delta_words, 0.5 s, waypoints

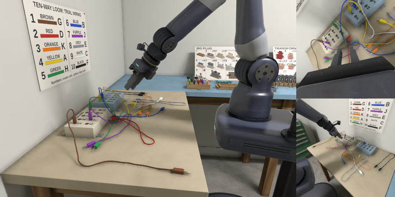R -72 188 717, -59 78 19, 51 18 84, 26. Base. Camera 349, 0 32 95, 100 1 0

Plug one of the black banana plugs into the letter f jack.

R right 30 down 50 near 70 tipnear 19 cw 18 tipright 26 close 1 B500500500
